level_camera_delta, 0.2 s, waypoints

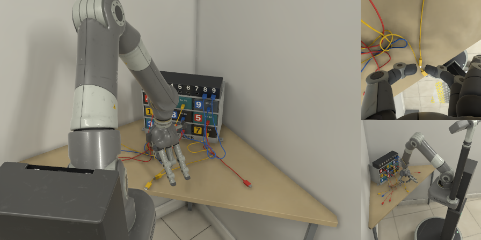R -70 883 950, -3 100 -4, 53 -2 -85, 16, tips 0 -20 157, 30 122 160, 0 18 160, -30 125 157. Base. Camera 955, 0 59 81, 100 1 0

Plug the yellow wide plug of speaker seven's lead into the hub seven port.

R497504498500500500490t500505500i500503497m500495500r500500500 B500500500
